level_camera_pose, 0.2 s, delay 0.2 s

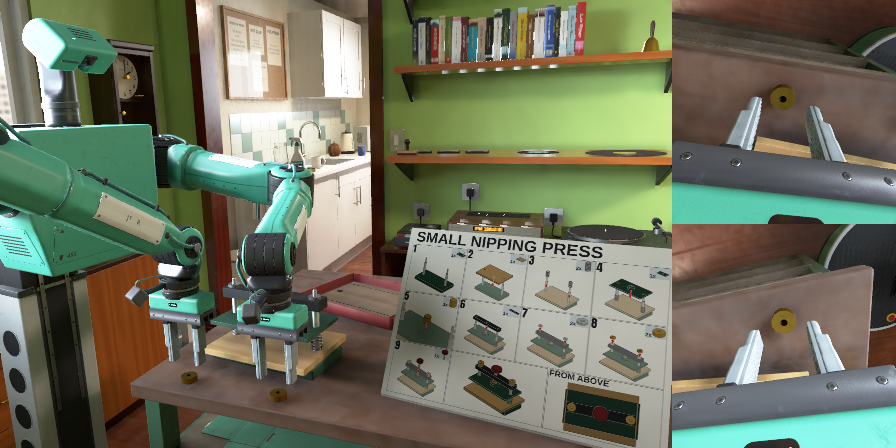R -285 431 914, 1 100 0, -92 1 39, 46. L -114 433 843, 1 100 1, -92 0 39, 46. Base. Camera 483, -1 21 98, 100 3 0
R429608479501600500408501539046 L471608461501600501408500539046 B500500500

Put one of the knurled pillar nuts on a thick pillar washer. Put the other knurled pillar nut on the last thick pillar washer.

L472609461
